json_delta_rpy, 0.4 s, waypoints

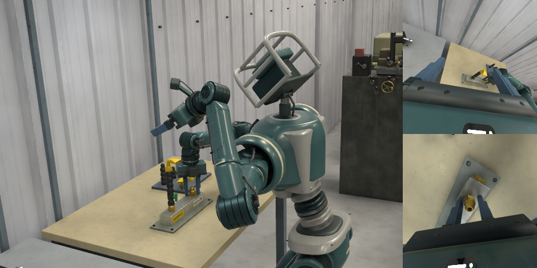R 415 -27 62, 1 0 -100, -74 -67 0, 34. L 260 338 447, 87 -21 -46, -8 -96 28, 110. Base. Camera -496 1464 790, 48 -83 -27, -87 -48 -5

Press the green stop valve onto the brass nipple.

{"right": {"position": {"x": 7.9, "y": -12.9, "z": 22.2}, "rotation": {"roll": -0.4, "pitch": -0.4, "yaw": 2.5}, "grip": 0.39}, "left": {"position": {"x": 0.0, "y": 0.2, "z": 0.0}}, "base": {"forward": 0.1, "left": 0.0, "turn_left": 0.0}}
